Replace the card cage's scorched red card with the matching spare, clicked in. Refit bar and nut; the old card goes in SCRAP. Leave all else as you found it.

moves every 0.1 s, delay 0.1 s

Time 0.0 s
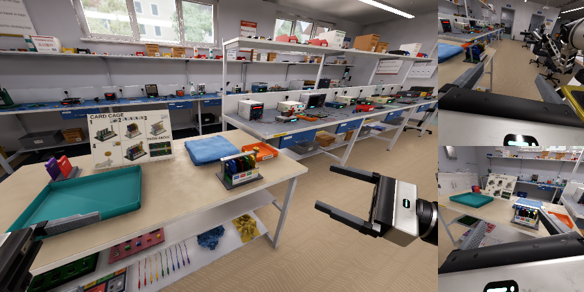C526 R560559317429507570565469569110e583599224 L446565287591507542542506409110e404600204 E478526

hold
B500500495
B500500481
B500500464
R501500500 B500500449
L501500501 B500500440
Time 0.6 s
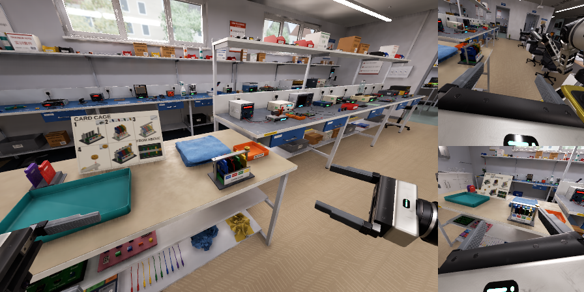C526 R560559317429507570565469569110e583599224 L446565287591507542542506409110e404600204 E478526

R501500499 B500500437
B500500440
B500500449
B500500464
R499500501 B500500481
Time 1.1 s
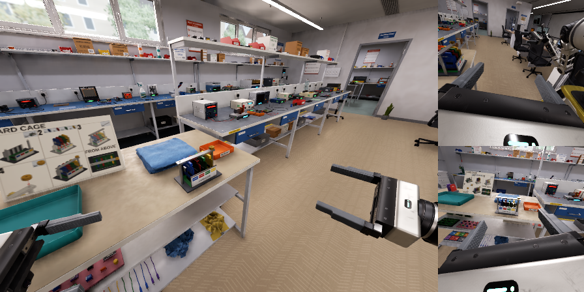C526 R561559317429507570565469569110e583599224 L446565287591507542542506409110e404600204 E478526

L499500499 B503500495
B512500500
R499500501 B525500499
B537500497
B547500496
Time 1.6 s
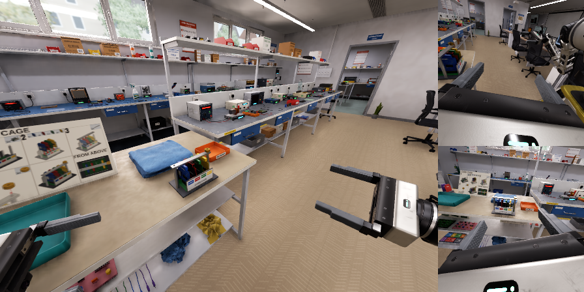C526 R560559317429507570565469569110e584599222 L446564287590507542542507409110e405600202 E478526

B554500495
B560500495
B563499495
B563499494
B561500494
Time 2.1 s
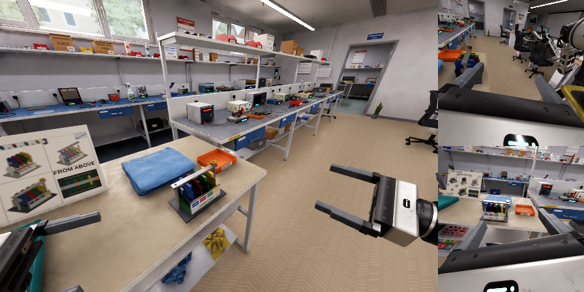C526 R560559317429507570565469569110e583599224 L446565287591507542542506409110e404600203 E478526

B557500495
B550500496
B541500497
B531500497
B519500498
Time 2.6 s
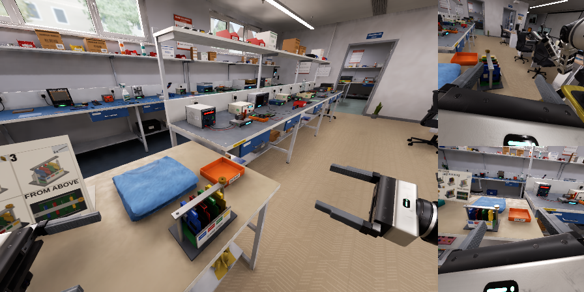C526 R560559317429507570565469569110e583599224 L446565287591507542541506409110e404600203 E478526

B508500499
hold
hold
hold
hold
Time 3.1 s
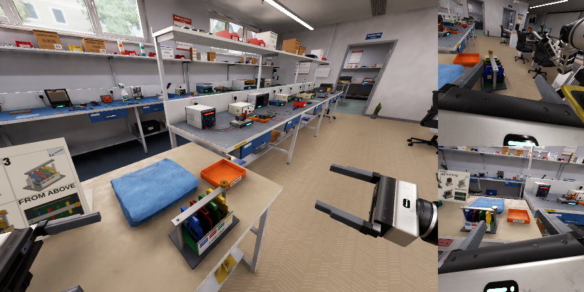C526 R560559317429507570565469569110e583599224 L446565287591507542542506409110e404600204 E478526

E502501
E519507
E548518
E582530
E605539
E612541
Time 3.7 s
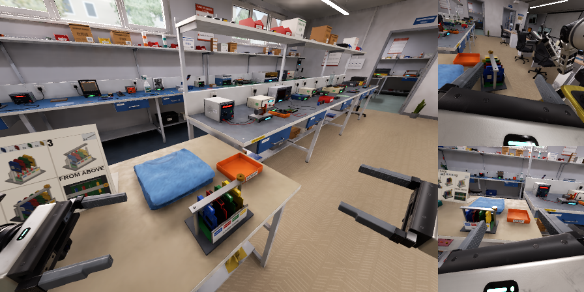C531 R579557301447507584579469553110e580597205 L461563297598507520520506402110e401598226 E491531

E598536
E567524
hold
hold
hold
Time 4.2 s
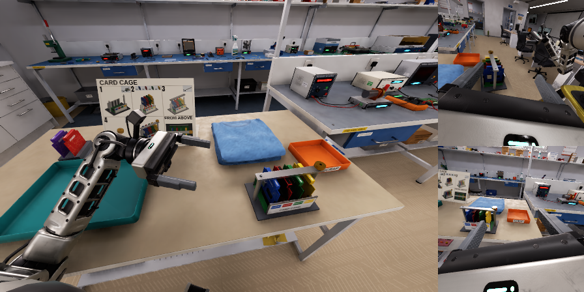C540 R601554264484507599594469517110e564594175 L491559308598507480479506402110e408595266 E515540

hold
hold
hold
L490496506498496501460
L478491513497491503460
L468487518496487504460
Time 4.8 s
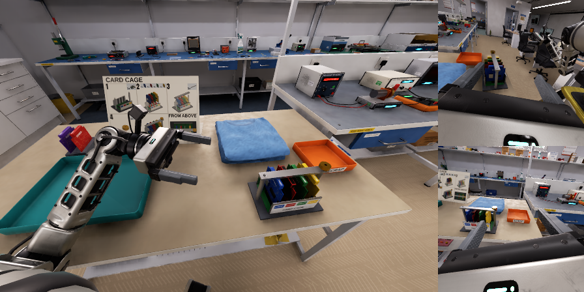C540 R602554263486507599594469516110e563594174 L488557311598508485484504401077e405593266 E516540

L463485522494485505460
L461484524494484505460
L460485524494484505486
L460486523494484505500
L460488523494484505500
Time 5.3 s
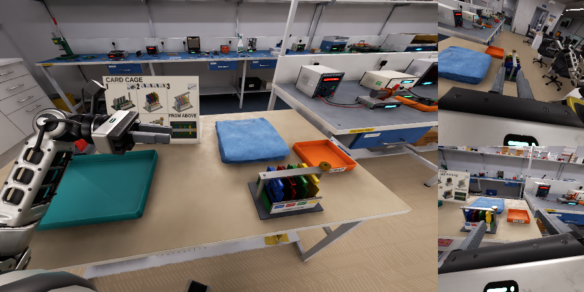C540 R602554263486507599594469516110e563594175 L466549323598518513515493401024e393584263 E516540

L459492524494484505500
L459495524495484505500
L459499523495484505500
L458502522494483505500
L457506522494483505500
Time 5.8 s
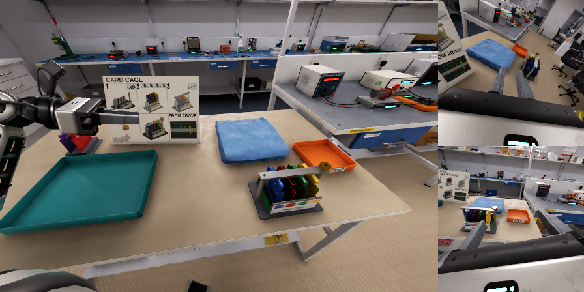C540 R602554263486507599594469516110e563594175 L445547335589528537542486410024e388579261 E516540

L457509522494484506500
L457512523494484506500
L457513522494483505500
L457513521494483505500
L457513521494484506500
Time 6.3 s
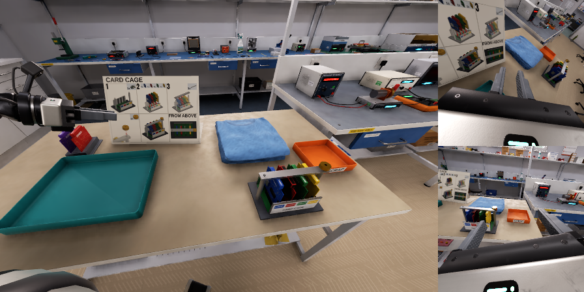C540 R602554263486507599594469516110e563594174 L422553347570542558569482430024e384574258 E516540

L456513522494484506500
L456513521494483505500
L456513520495483505500
L456513520495484506500
L456514520494484506500
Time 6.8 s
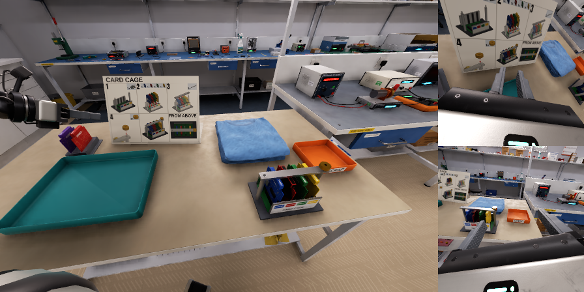C540 R602554263486507599594469516110e563594175 L397560359545555571589483457024e380568259 E516540

L456513520494483505500
L455513520494483505500
L455512519494483506500
L456512519494483506500
L456512519494484505500
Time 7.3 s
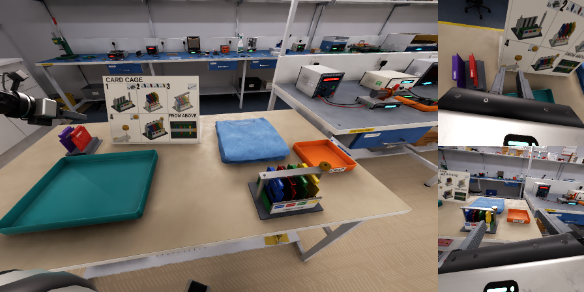C540 R602554263486507599594469516110e563594175 L370568371513568573599491491024e376555265 E516540

L456513519494484505500
L458513518495484505500
L465510514496487505500
L472506510497490504500e504440518
L483501505499493502500e506460512
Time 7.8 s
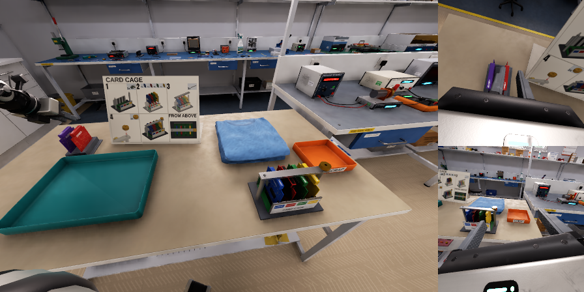C540 R602554262486507599594469516110e563594174 L351573379491574567599499515024e375536272 E516540

Le503486507
hold
L500501500
hold
hold
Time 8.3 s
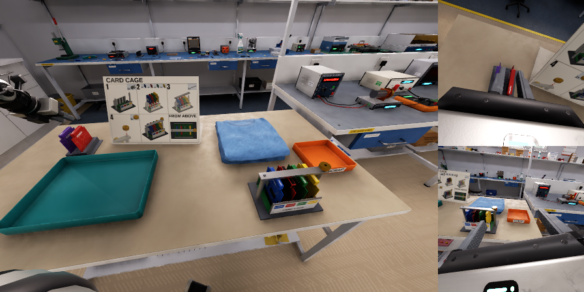C540 R602554263486507599594469516110e563594175 L348574380487574566598500519024e376527275 E516540

hold
L504510499
L507521498
L507526498499500500500
L505525499
L503520500
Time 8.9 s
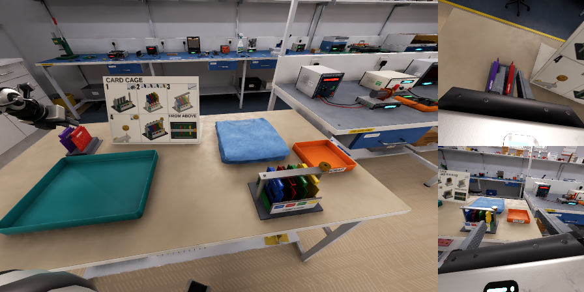C540 R602554263486507599594469516110e563594175 L351583379487575565598500519024e376528275 E516540

L501516500
L500508500
hold
hold
L500500500500500500476
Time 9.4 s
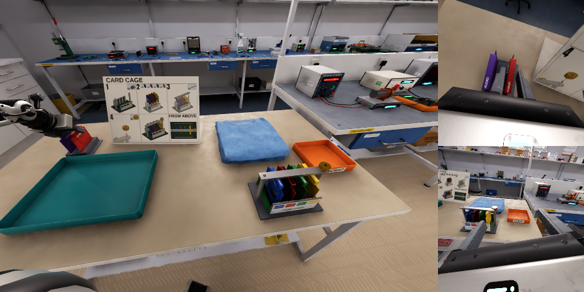C540 R602554263486507599594469516110e563594175 L351588379487575565598500519024e377528277 E516540

hold
hold
hold
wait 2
R502499513499500500460 L500489500
R505498527498500500460 L500478499
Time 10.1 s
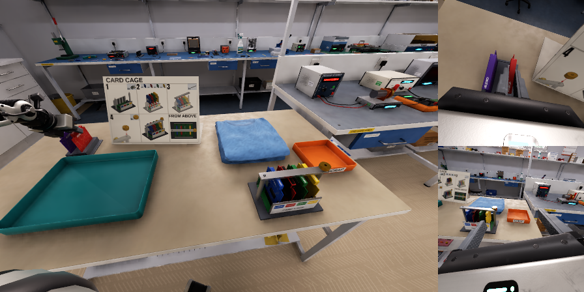C540 R602554263486507599594469516109e565594175 L352588379487575565598500519011e377528276 E516540

R507497539496500500460 L500470498
R508495547495500499474 L499466496498500500500
R509495551495501499500 L499460492495500499500
R510496552496501500500 L499455487492500498500
R509495552496501500500 L502452483490501498500e504474501
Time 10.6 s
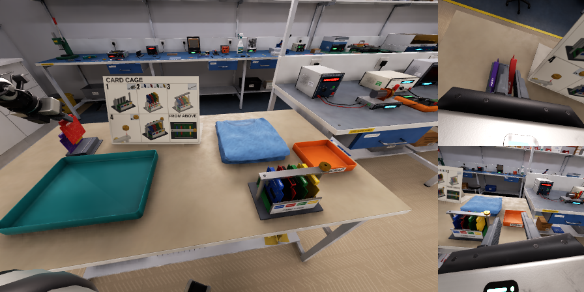C540 R606552287486515598593470518043e592588184 L351569377488578562598500519011e376527273 E516540

R509495552495501499500 L508454482490502498500e504474502
R510495552495501499500 L523464484492504498500e502484496
R508495551495500499500 L537475487495507499500e498498492
R505498546493501499500 L544489491498508500500e495517494
R501499540491501499500 L546498494501508499500e494534500
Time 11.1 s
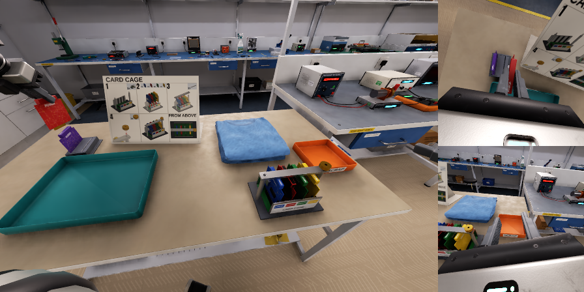C540 R611549316486524596593470521043e615570202 L362549368494586551599500511011e375523271 E516540

R496502532488501499500 L549503496502509499500e501548509
R491505524485501498500 L553501497502510500500
R487509516482501498500 L554502495502509500500
R484509509482501498500 L555501495502510499500
R482509503482501497500 L555502495502510499500
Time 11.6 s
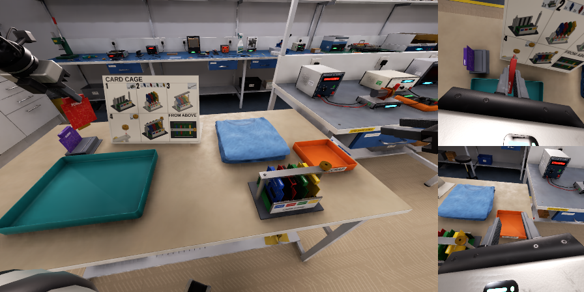C540 R607551329488547588593474527043e622558217 L387549366501584554600500497011e376539274 E516540

R480510499481501497500 L555502495502510499500e502501505
R479510497481501498500 L555501495502510499500e505506511
R479511496482501498500 L555501496502510499500
R479511494482501498500 L548501496502509499500
R478510493482500498500 L536501497502507499500
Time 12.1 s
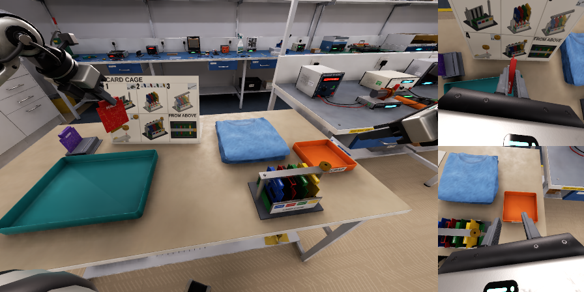C540 R595558329492577564592481534043e619556239 L419549362513582556597500477011e379543281 E516540

R478509492482500498500 L521501498501504499500
R478510492481501498500e491488527 L508500500500502500500
R478510493481501498500e493481524 L502500500
R479509493482500498500e493479522
R479508492482500498500e492479521
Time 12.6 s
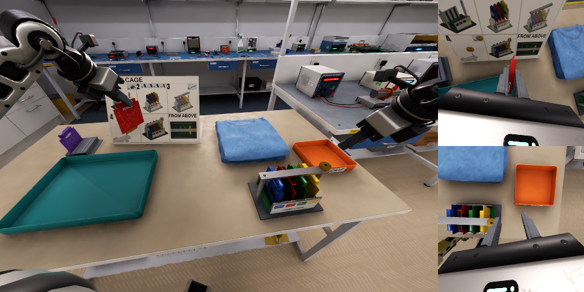C540 R583563325496594533592491538043e615548254 L427550362516581556596501472011e381546283 E516540

R478508492482501498500e490480521
R479508492483501498500e488482521
R482507493484500498500e488486518
R488504495489500499500e490490514
Re497495504
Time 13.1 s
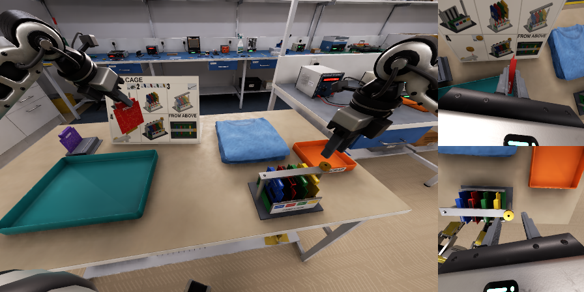C540 R573568321500600504592499538043e610540263 L427550362516581556596501472011e381545283 E516540

Le501502501
R500500500500500500500
hold
hold
hold
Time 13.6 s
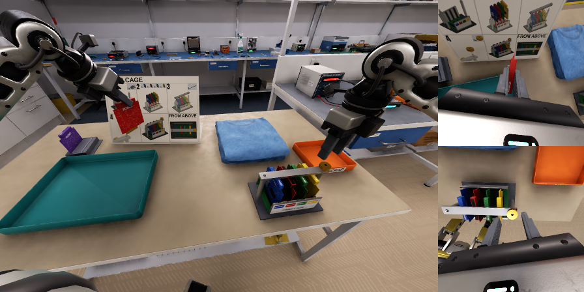C540 R572568320500600500592500538043e609539264 L427550362516581556596500472011e381546284 E516540

R501508498e505499494
R502517496e507498492
R503520496e509498489
R502520497e507499491
R501517499e505501493
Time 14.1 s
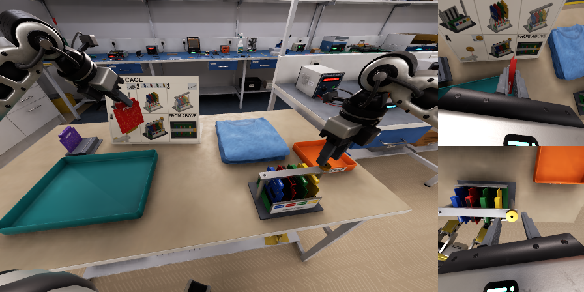C540 R572575319500600500592500538043e612538261 L427550362516581556596500472011e381546284 E516540

R500513500
R500507500
hold
hold
R500500500500500500460
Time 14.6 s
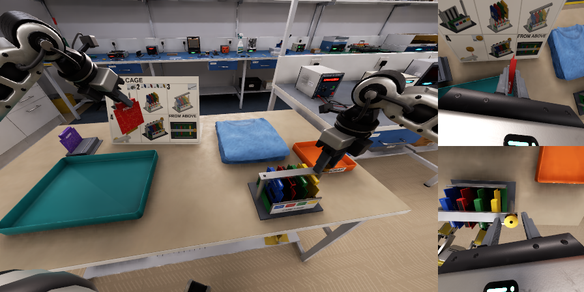C540 R573580319500600500592500538043e612539260 L427550362516581556596500472011e381546283 E516540

R500500500500500500460
R500500500500500500461
hold
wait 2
R500500500500478500500
R500500500500456501500
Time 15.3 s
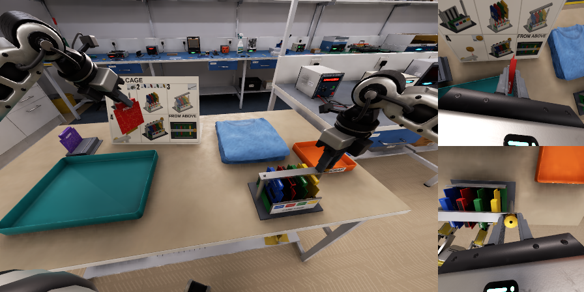C540 R573580319500600500591500542026e612539260 L427550362516581556596501472011e381546283 E516540

R500499500500449501500
R500499500500448500500
R500499500500448500500
R500499500500448501500
R500499500500448500500
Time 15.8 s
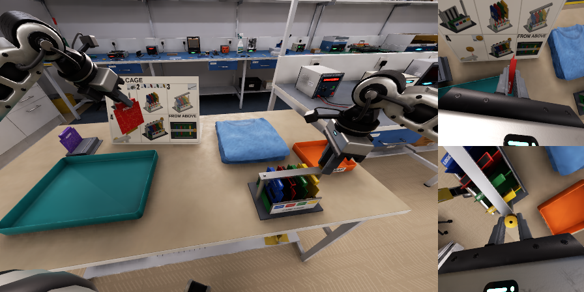C540 R573580319500600500516500599025e612539260 L427550362516581556596501472011e381546283 E516540

R500499500500448500500
R500499500500448500500
R500499500500448500500
R500499500500448500500
R500499500500448500500
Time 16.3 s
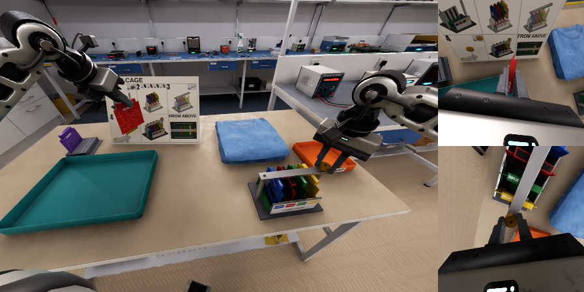C540 R573580319500600500420500560025e612538260 L427550362516581556596501472011e381546283 E516540

R500499500500448500500
R500499500500448500500
R500499500500448500500
R500499500500452500500
R500499500500470500500
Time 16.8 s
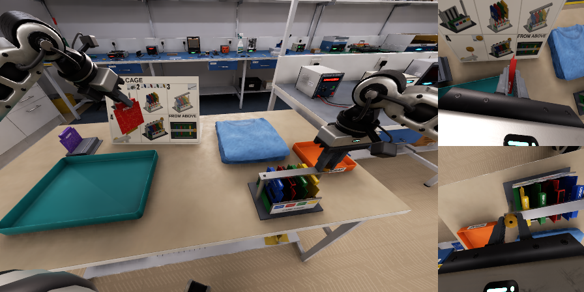C540 R573580319500600500405500468025e612538260 L427550362516581556596500472011e381546283 E516540

R500499500500490500511
hold
R500499500500500500500
hold
hold
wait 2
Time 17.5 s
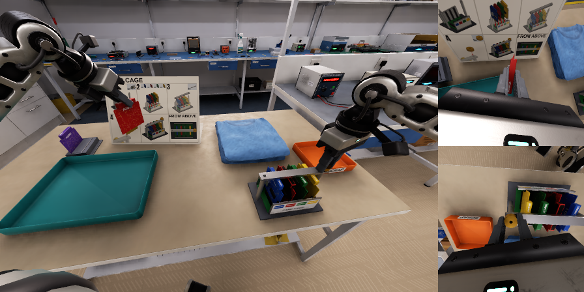C540 R573579319500600500409500459036e612538260 L427550362516581556596500472011e381546283 E516540

hold
R500501500500504500500
R500501500500523500500
R500500500500543500500
R500500499500552500500
